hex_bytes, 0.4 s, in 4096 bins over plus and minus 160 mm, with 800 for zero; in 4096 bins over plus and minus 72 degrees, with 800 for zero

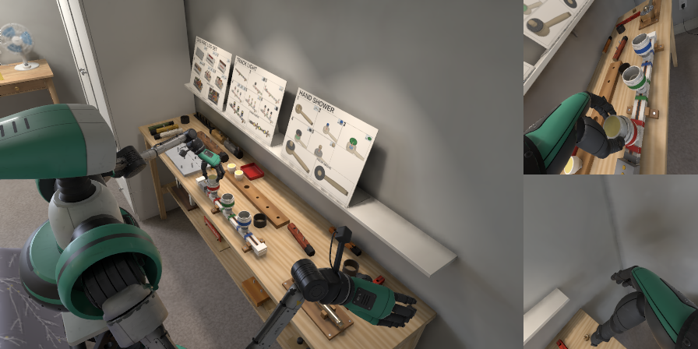R 272 647 485, 47 64 61, 79 -1 -61, 96, tips 15 -12 123, 21 106 124, 4 106 125, -13 107 122, -28 104 102. L -218 954 1324, 0 100 1, -96 0 26, 40, tips 18 -19 125, 25 -73 126, 6 -74 125, -10 -43 56, -22 -42 51. Base. Camera 1096, 0 58 82, 100 -1 0

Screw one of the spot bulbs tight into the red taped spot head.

8008008008008008000008008008008008008008008008008008008008008008008067F67FA7FC80145B70D7E98747FF7FA78F7FE7FE7BE8018037FF82F80080E823800800800
